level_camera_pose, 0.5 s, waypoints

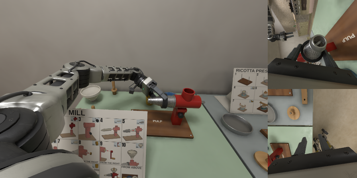R 464 260 64, 0 100 0, 18 0 -98, 41. L 138 336 401, 67 36 -66, 3 87 50, 71. Base. Head 41 34. Camera 502, 0 56 83, 100 0 0
R616565266500600500518500402041 L535584350567536434503587550071 B500500500 E500500

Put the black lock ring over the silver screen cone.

L543584350567536435503587550061
